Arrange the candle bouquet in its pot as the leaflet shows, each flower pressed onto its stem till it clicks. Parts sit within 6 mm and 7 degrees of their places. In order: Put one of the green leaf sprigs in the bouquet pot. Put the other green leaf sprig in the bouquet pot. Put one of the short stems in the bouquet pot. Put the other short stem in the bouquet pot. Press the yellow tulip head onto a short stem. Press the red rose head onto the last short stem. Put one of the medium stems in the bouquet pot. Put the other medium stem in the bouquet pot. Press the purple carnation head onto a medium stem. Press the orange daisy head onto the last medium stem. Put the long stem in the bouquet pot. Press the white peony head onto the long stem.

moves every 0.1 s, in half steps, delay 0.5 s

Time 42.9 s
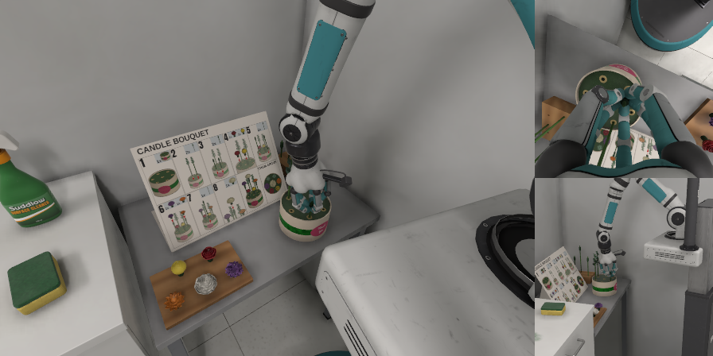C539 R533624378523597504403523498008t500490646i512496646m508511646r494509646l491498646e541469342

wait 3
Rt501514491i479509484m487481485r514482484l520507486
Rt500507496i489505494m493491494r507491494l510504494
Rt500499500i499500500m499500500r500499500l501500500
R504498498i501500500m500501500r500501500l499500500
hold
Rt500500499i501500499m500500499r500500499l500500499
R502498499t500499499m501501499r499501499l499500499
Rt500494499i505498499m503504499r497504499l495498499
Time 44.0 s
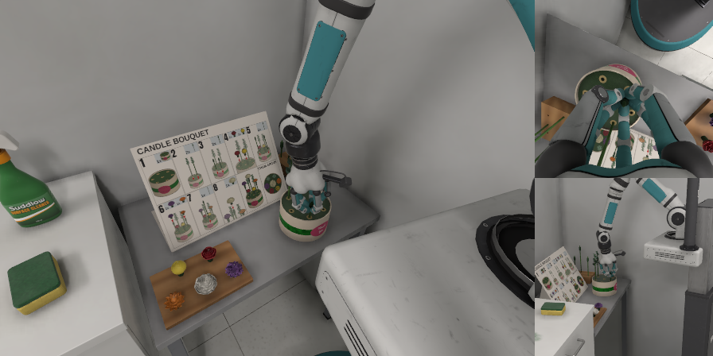C539 R533624378523597504403523498008t500489646i512496646m508511646r493509646l491497646e541469342

R502498499t500490500i509497500m506508500r494508499l489496499
Rr494508500l490496500
Ri505498501m503504501r496505501
hold
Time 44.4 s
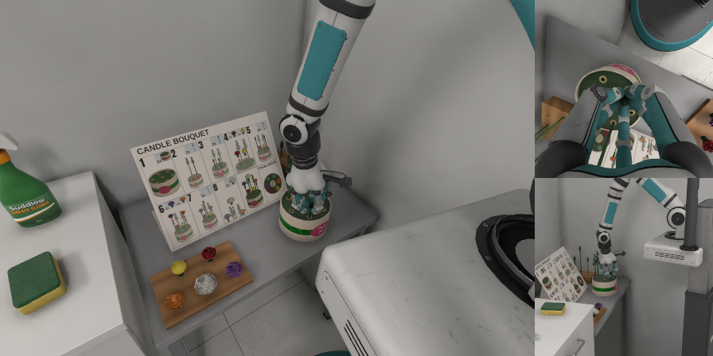C539 R533624378523597504403523498012t500487646i514496646m509513646r492511647l489497647e541469342

Rm499499501
hold
R502496499
R502490499
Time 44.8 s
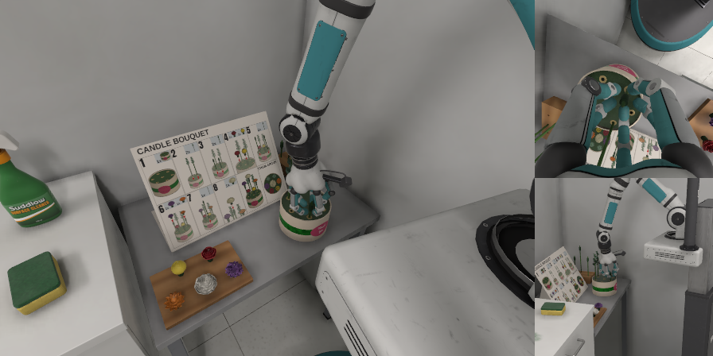C539 R533624378523597504403523498030t500478646i522493646m514520646r487518646l480493646e541469342

R502480499
R504464498
R504446498
R502426499
R501410502
R501402511499502503500
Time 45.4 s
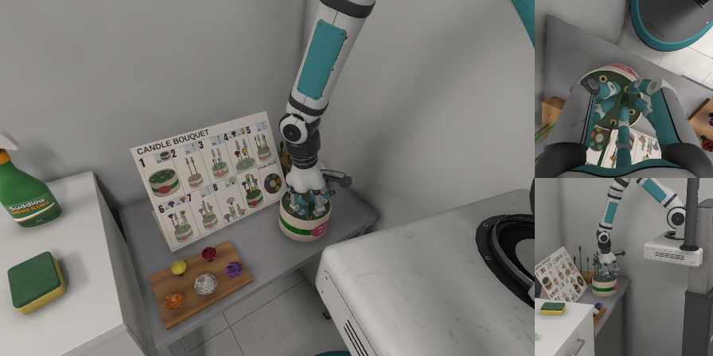C539 R533623378523597504403523498031t500477646i523493647m514519647r486519647l478492646e542469341

R499400528500504504500
R496408552501506506500
R490422571502508508500
R487438588503512510500
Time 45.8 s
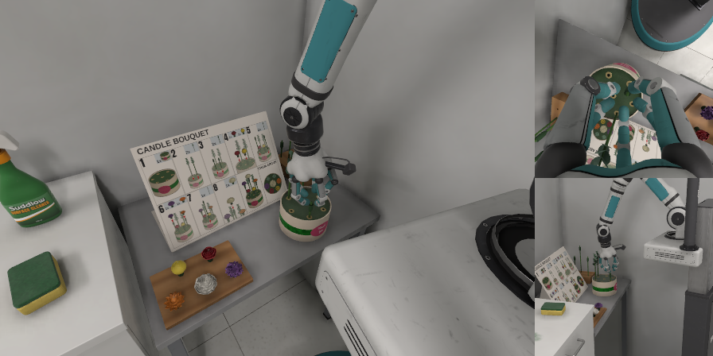C539 R533612378522597504403523498031t500477646i523493647m513519647r486519647l478492646e546461335

R487454597502512512500
R487466601503514514500
R487474604503516514500
R486482607504516516500
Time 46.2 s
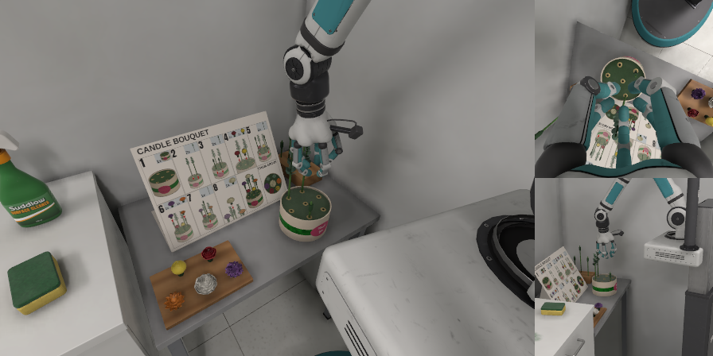C539 R532592384519598504402519500031t500477646i523493647m513519647r486519647l478492646e554453325

R484490608503516519500
R486494607503518519500
R486498607502518517500
R486502607502516517500
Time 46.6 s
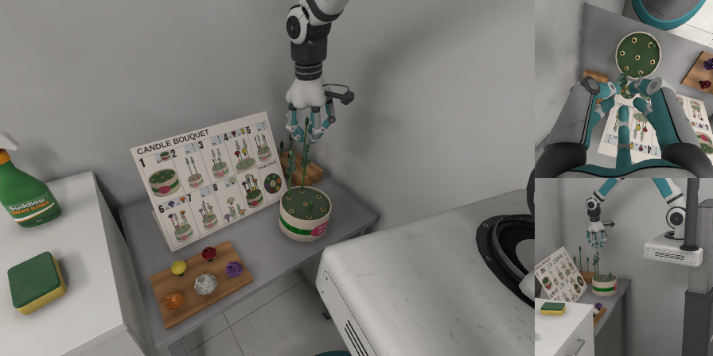C539 R529581404511599504401511510031t500477646i523493647m513519647r486519647l478492646e556455330

R486508607501514515500
R484512603503514514500
R484518599502512512500
R487522583501510511500
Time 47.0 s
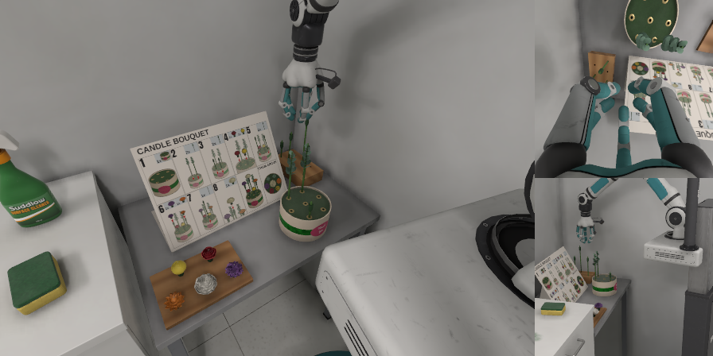C539 R524579427500600505402499522031t500477646i523493647m513519647r486519647l478492646e556463343

R492526567502508508500
R494524544503504505500
R497522524502502504500
R500516509
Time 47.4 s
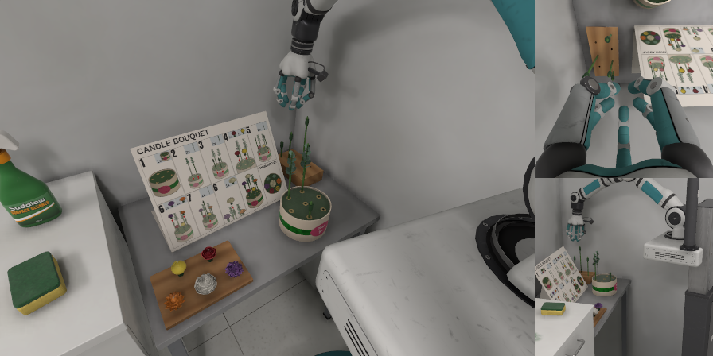C539 R520581450490599505406488533031t500477646i523493647m513519647r486519647l478492646e555479357

hold
hold
hold
hold
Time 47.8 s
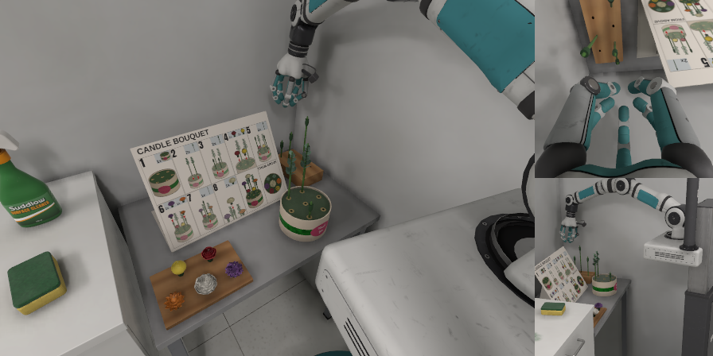C539 R518586466484599506409483538031t500477646i523493647m513519647r486519647l478492646e554496367

R501508497
R501522497
R501540497
R502552499
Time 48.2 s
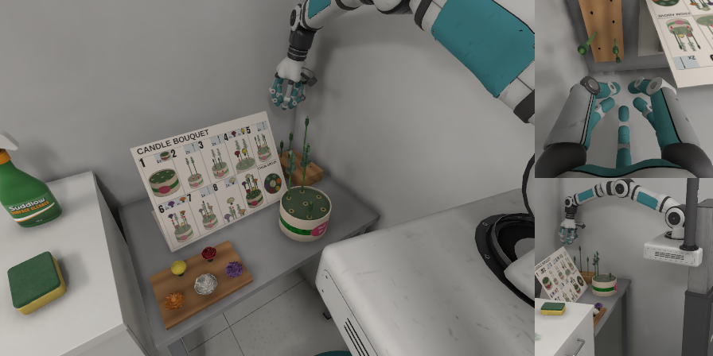C539 R518588467484598506409482538031t500477646i523493647m513519647r486519647l478492646e554499368

R502568499
R502576499
R501582497
R501580497
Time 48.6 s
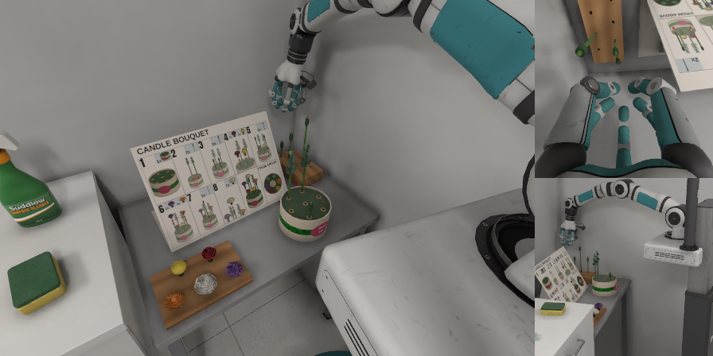C539 R517592467484598507409482538031t500477646i523493647m513519647r486519647l478492646e554500368

R501574497
R502566499
R504552498
R503540496
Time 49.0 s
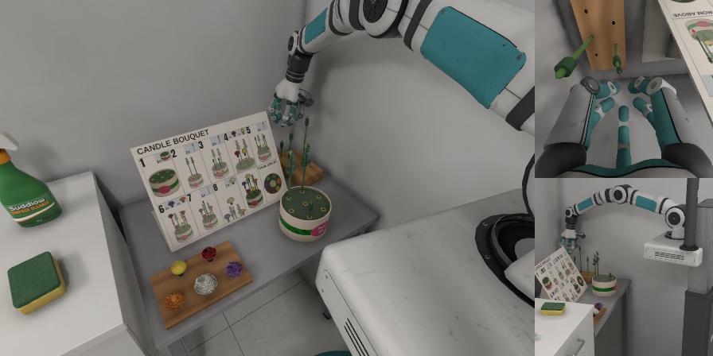C539 R517607467484598506409482538031t500477646i523493647m513519647r486519647l478492646e553507371

R502530499
R501524497
R503512496
hold
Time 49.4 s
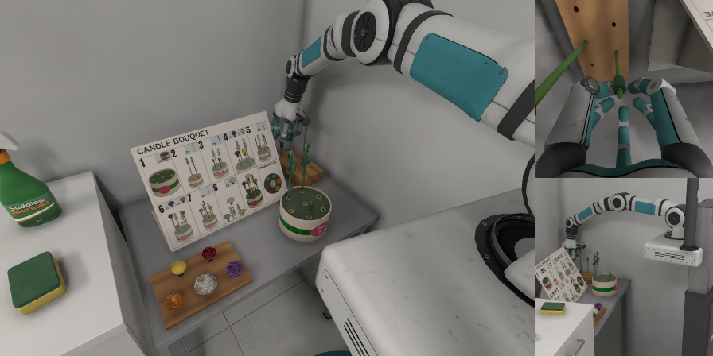C539 R517623467484598506409483538031t500477646i523493647m513519647r486519647l478492646e553518373

hold
R502498499
hold
hold
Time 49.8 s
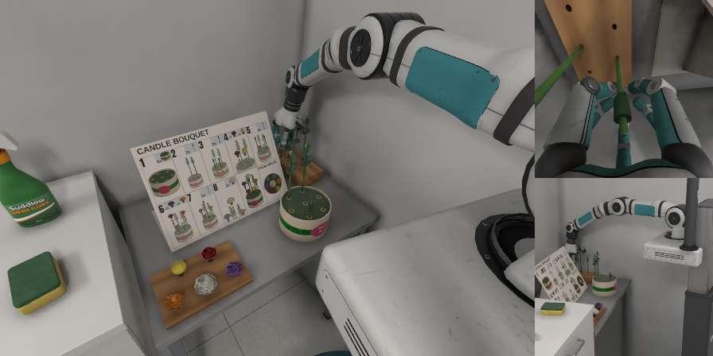C539 R517629467484598506409482538031t500477646i523493647m513519647r486519647l478492646e553524373

Rt500501500i499500500m499498499r501499500l501501500
Rt500504500i495501500m497495499r503496500l504502500
Rm497495500
Rt500504500i495502500r503496500l504501500
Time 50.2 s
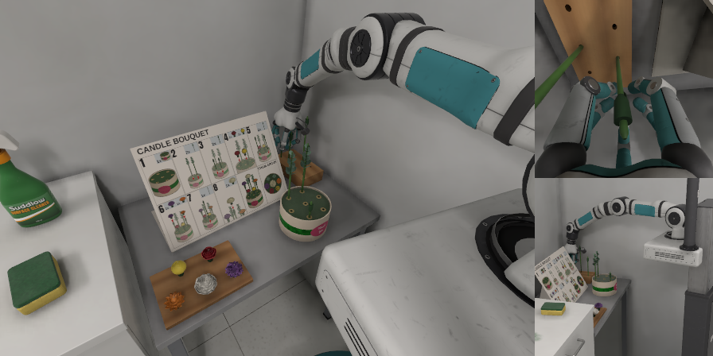C539 R517629467484598507409482538031t500477646i523493647m513519647r486519647l478492646e553524373

Rt500504500i495502500m497496500r503496500l504501500
Rt500504500i495502500m497496500r503496500l504501500
Rt500504501i495502500m497495500r503496500l504501500
Rt500504501i495502500m497495500r503495500l505501500
Rt500505500i495502500m497495500r503495500l505502500
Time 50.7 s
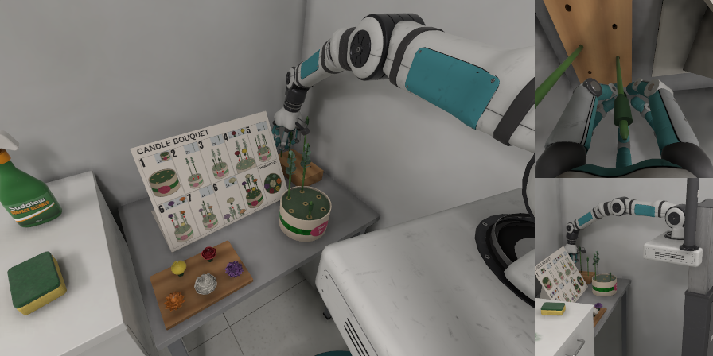C539 R517629467484598507409482538023t500481646i519493647m511515647r488516647l481494646e553525373

Rt500501500i494502500r504495500l505502500
Rt500503499i497501498m498497498r502497498l502501499
Rt500509495i489504492m492490492r508490492l511503493
Rt500516491i481506486m487483486r513483486l519506487
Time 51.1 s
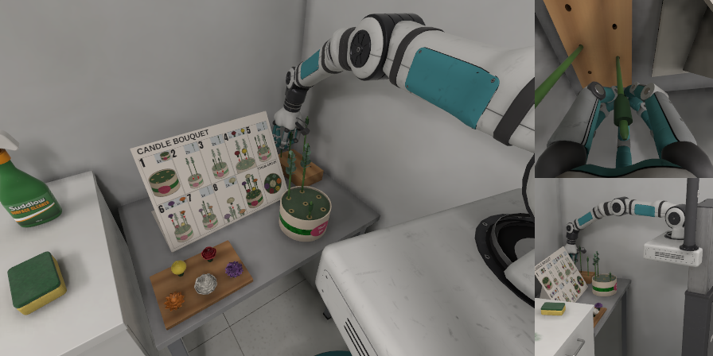C539 R517629467484598507409482538013t500485647i514496647m508511647r491512647l485495647e553525373

Rt500519488i476508482m484479482r515479482l524508483
R501494497
R501484497t500517489i477507484l522507484
R501474497
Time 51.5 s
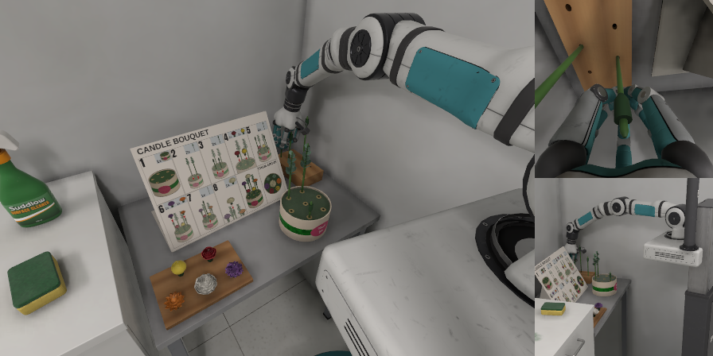C539 R517629467484598507409482538010t500486648i512496648m507510648r492510648l487496648e553524373

R502460499i478507484
R502452499
R502444499
R501440497
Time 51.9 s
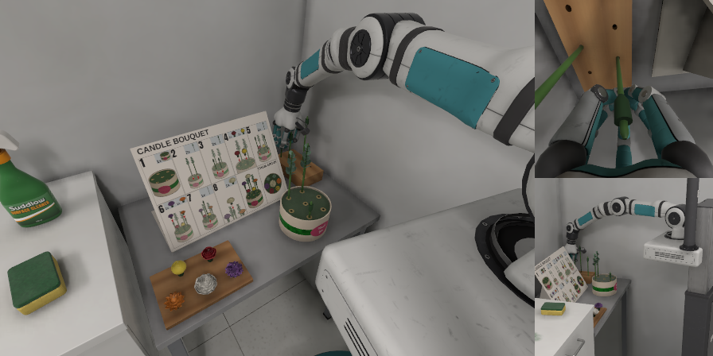C539 R517629467484598507409482538007t500488647i510497646m507509647r493510647l488496646e553524373

R501428497
R503414496
R505398497
R508392494499498498500
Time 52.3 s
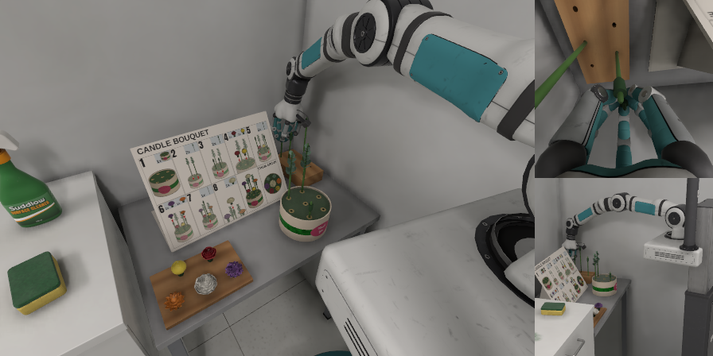C539 R517621467484598507409482538007t500488647i510497646m507509647r493510647l488496646e553519373

R521396480499492498500
R537406463499488498500
R552424444499484498500
R561446427499478498500
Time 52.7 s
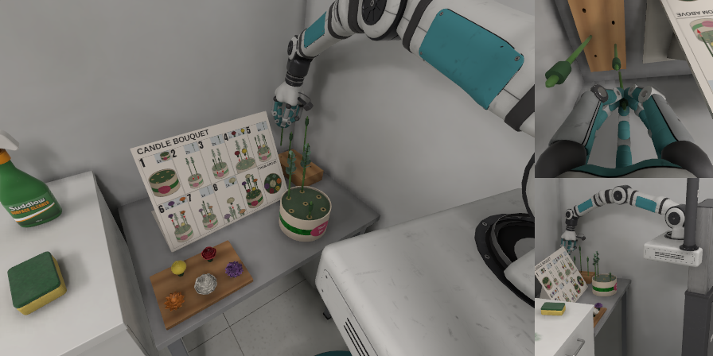C539 R517605467484598507409482538007t500488647i510497646m506509647r493510647l488496646e553508371

R565470417499474498500
R561486410499470498500
R556500403499468498500
R549508400499466498500
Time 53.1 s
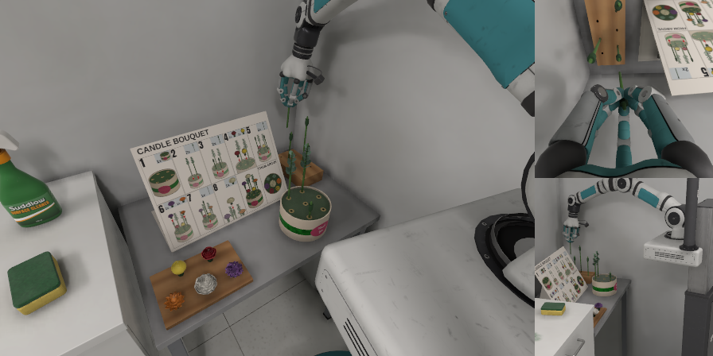C539 R522584462484599506407483532007t500488647i510497646m506509647r493510647l488496646e556492365

R542518399498466496500
R535524398496466497500
R527530396497466499500
R522532396498468501500
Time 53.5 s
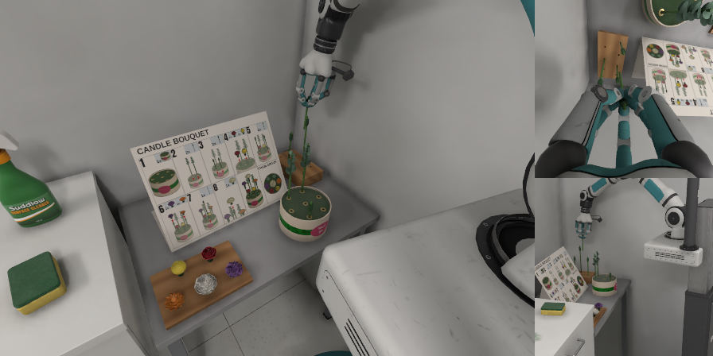C539 R535579444484599503402484513007t500488647i510497646m506509647r493509647l488496646e563472354

R516538397499470498500
R511542400499472498500i478507485r514479482
R502546404498476501500
R497546411498480501500
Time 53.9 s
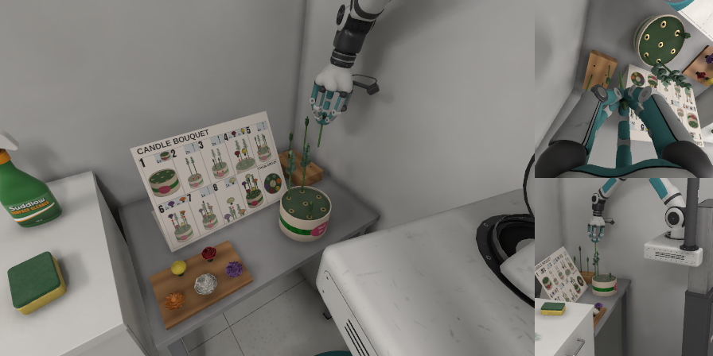C539 R543583422485599499402485489007t500488647i510497646m506509647r493509647l488496646e566461343

R496546428500484500500
R495540446500490500500
R496532466
R500524482498498501500
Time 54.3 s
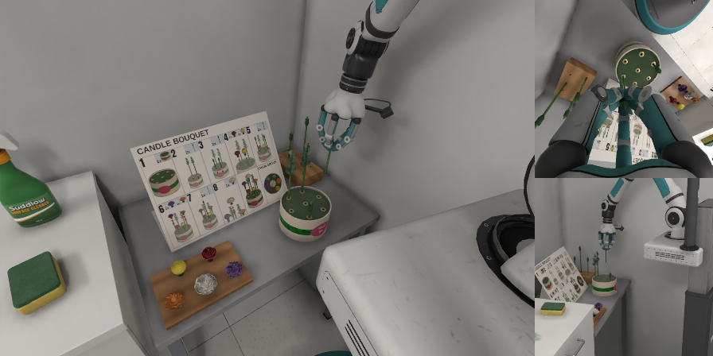C539 R546592401486599496406486468007t500488647i510497646m506508647r493509647l488496646e568456335

R501514493
hold
hold
hold
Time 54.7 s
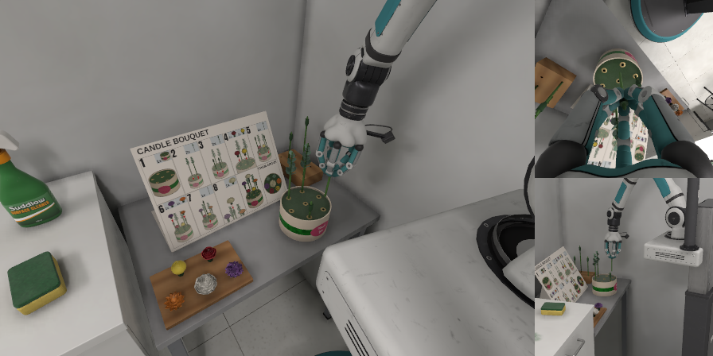C539 R545601387487599494410485459007t500488647i510497646m506508647r493509647l488496646e566455334

hold
hold
Rr513478482l522507484
hold
hold
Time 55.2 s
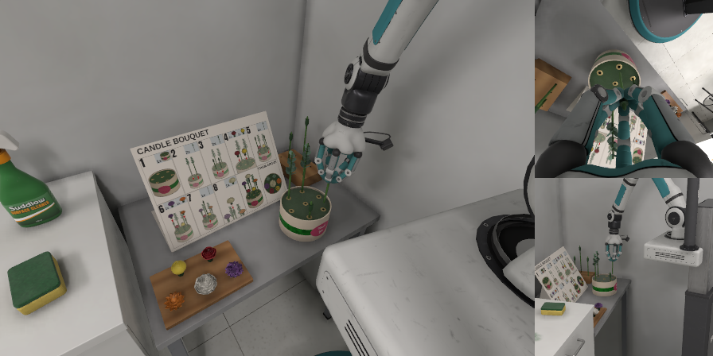C539 R544604386486599493410485458007t500488647i510497646m506508647r493509647l488496646e565456336

R502500499
R502504499
R502508499501500497500
R502510499
R501510497
R504510498500500500500
R504510498
R502510499
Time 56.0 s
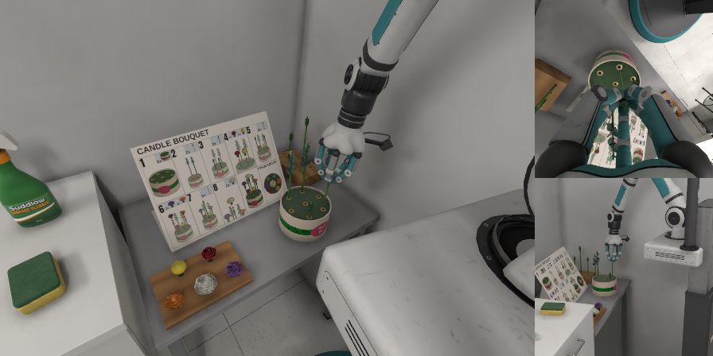C539 R544605386487599493410485458007t500488647i510497646m506508647r493509647l488496646e565457336

R502510499
R502510499
R502510499
R502510499
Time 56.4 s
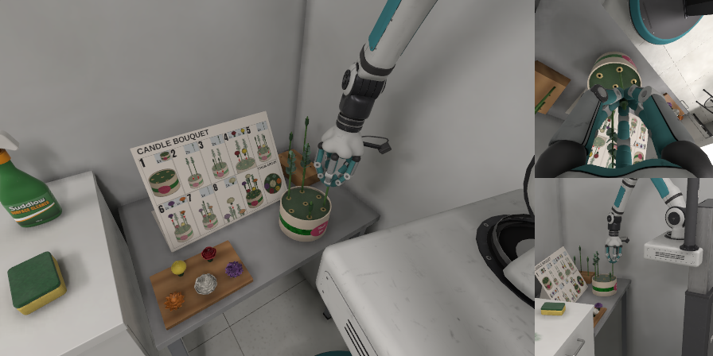C539 R544607386488599493410486458007t500488647i510497646m506508647r493509647l488496646e564458338

R504510498
R503510496
R501508497
R502508499
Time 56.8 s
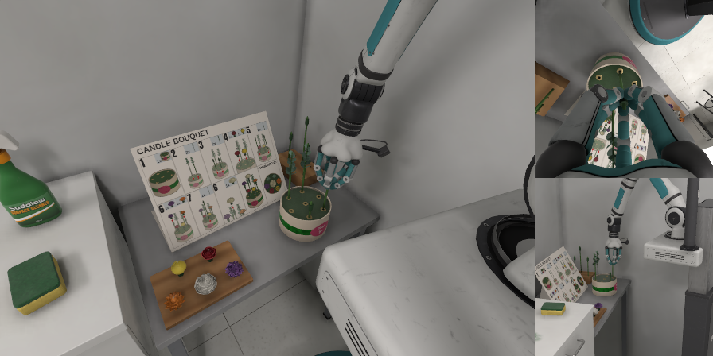C539 R544610386488599493410486458007t500488647i510497646m506508647r493509647l488496646e564459340

R502510499
R502510499
R502510499
R502510499
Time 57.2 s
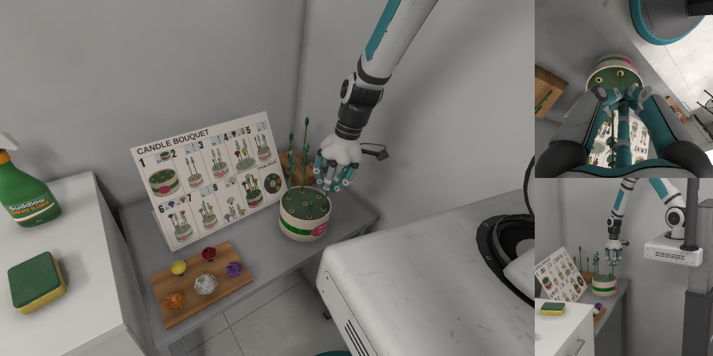C539 R544612386488599493410486458007t500488647i510497646m506508647r493509647l488496646e564461342

R502510499
R502508499
R502510499
R502510499
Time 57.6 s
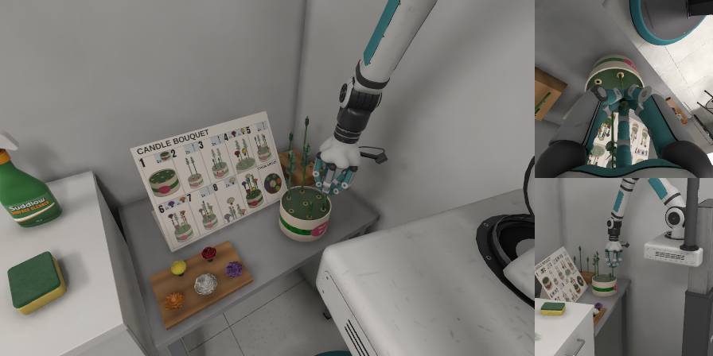C539 R544615386488599493410486458007t500488647i510497646m506508647r493509647l488496646e563462343

R502510499
R502508499
R502510499
R502510499
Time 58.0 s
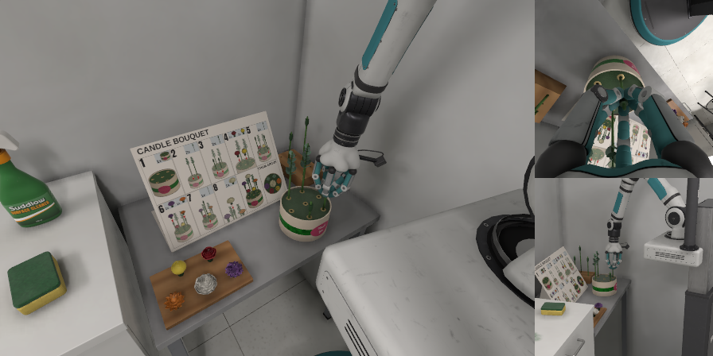C539 R544617386488599493410486458007t500488647i510497646m506508647r493509647l488496646e563464345

R502510499
R502510499
R501510497
R501510497
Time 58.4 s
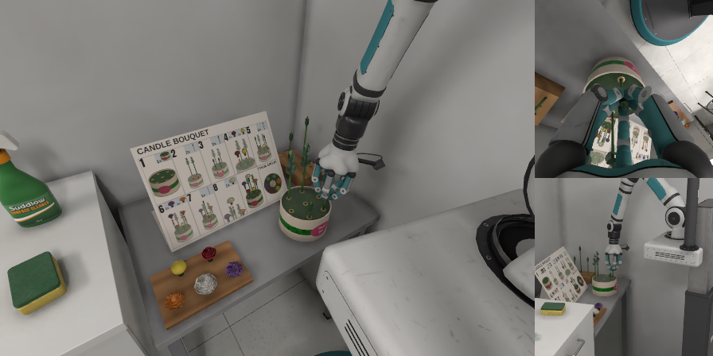C539 R544619386488599493410486458007t500488647i510497646m506508647r493509647l488496646e562465347

R504510498i479506485m484480482r514479483l523507484
R504508498
R502506499
hold
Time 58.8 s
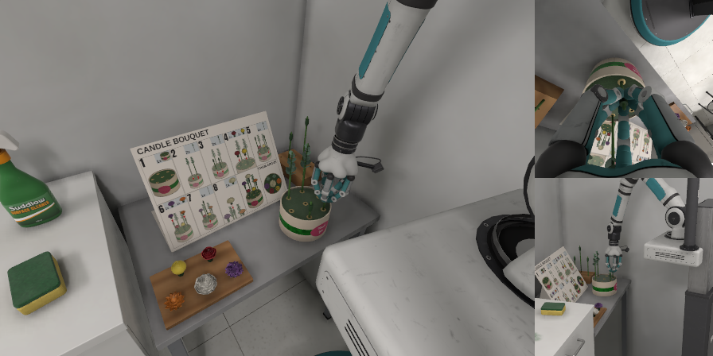C539 R544622386488599493410486458007t500488647i510497646m506508647r493509647l488496646e562467349

hold
Rt500513492i484505489m488485487r511484487l518505488
R502500499t500505498i494502497m496495497r504494497l506502497
R502498499t500499500i501500500m500501500r499500500l499500500
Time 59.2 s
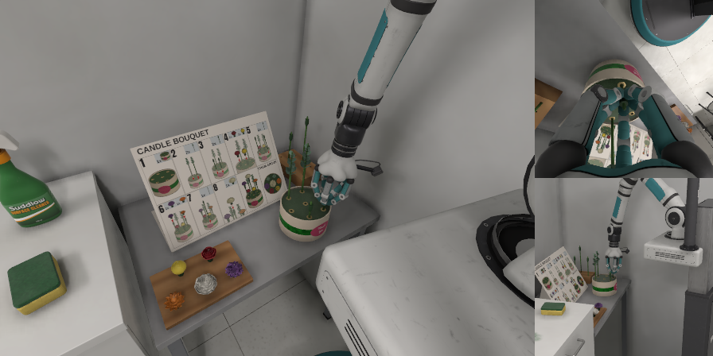C539 R545624386488599493410486458007t500488647i510497646m506508647r493509647l488496646e562469350

R502496499
R501488497t500499499m500500499r500500499
R501476497i500500499m500500499r500500499l500500499
R501456497t500498499i502499499m502502499r499502499l498499499
R496442493499500498500t500493499i507498499m505507499r496506499l494498499
R475436479t500490500i511496500m507510500r494509500l489497500
R452438464499502498500t500493500i509497500m505507500r495507500l492498500
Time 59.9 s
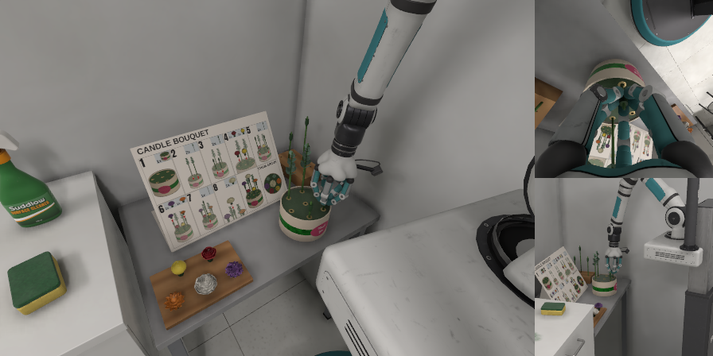C539 R545624386488599493410486458011t500486647i512496647m507510647r492511648l486495647e562468350

R429452451501504497500i505498501m503504501l496499501
R417466444501504497500
R411480442501504497500
R408488444501506497500
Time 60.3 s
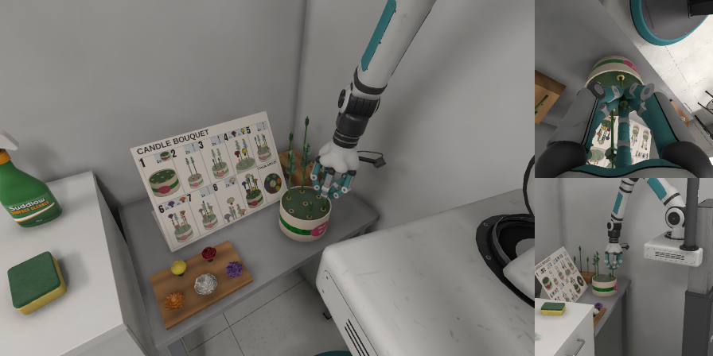C539 R544616385488599493410486458015t500483646i514495646m509512646r491512646l484495646e563463344

R406496445501508497500
R405500448501508497500
R404504451501506497500
R403508453501506497500
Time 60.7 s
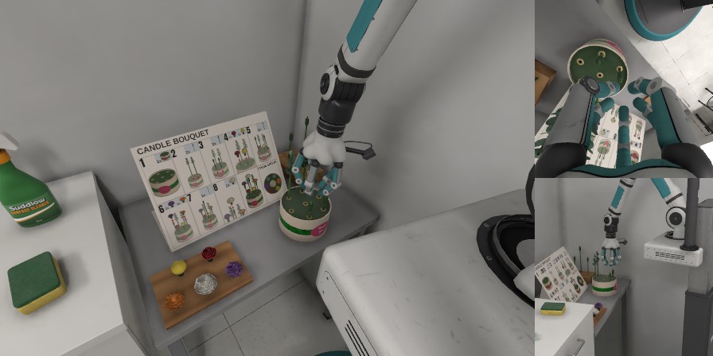C539 R530605376490599494409489460031t500476646i522493646m514519647r486519646l477492646e557456332

R403512456501508497500
R403514456501508497500
R402516459501508497500
R401518461503506496500
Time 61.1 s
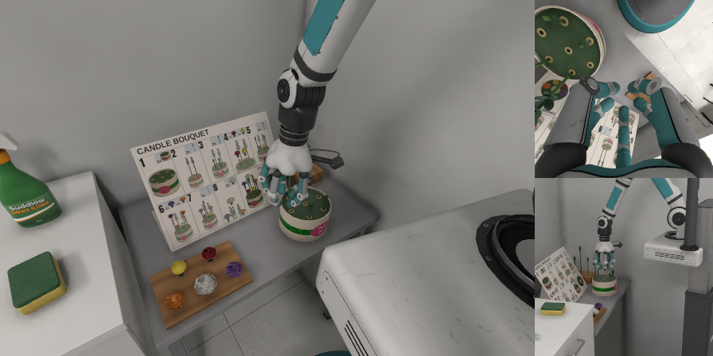C539 R510604365493600496407492465032t500476646i522492647m514519647r486519646l477493647e547455325

R403522465503506496500
R404526467502506499500
R406530472500506500500
R413532476500504500500
